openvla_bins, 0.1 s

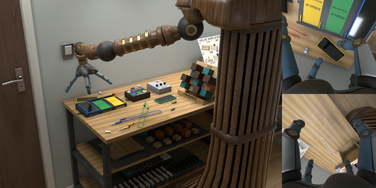R 677 -321 2400, 1 92 39, -83 22 -51, 195, tips 0 -110 179, 109 0 179, 0 109 179, -109 0 179. L -342 -32 2245, 15 91 39, 12 38 -92, 78, tips 0 49 179, 146 0 157, 0 -49 179, -146 0 157. Base. Camera 938, -1 -92 -39

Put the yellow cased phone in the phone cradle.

128 128 128 128 128 128 255 128 128 128 128 128 128 128 128 128 128 128 128 123 131 132 126 123 135 102 128 128 128 128 128 128 128 128 128 128 128 128 128 128 128
